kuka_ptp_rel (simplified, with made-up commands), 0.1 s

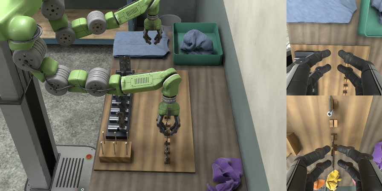R joints 2 33 44 25 30 -127 40, 653 -279 152, 0 -26 -97, 100 0 0, 13, tips 18 -15 146, 18 14 147, -18 15 147, -18 -14 147. L joints 14 12 79 22 117 147 -74, 566 333 217, 0 7 -100, 100 0 0, 15, tips 19 15 147, 18 -15 147, -18 -15 147, -18 15 146. Torso joints 760. Base. Camera 611 -1375 1369, -4 73 -68, 100 5 -2

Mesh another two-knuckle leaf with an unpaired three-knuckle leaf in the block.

R: PTP_REL {A1 -0.08, A2 -0.06, A3 -1.97, A4 0.24, A5 -1.50, A6 2.66, A7 -1.01}
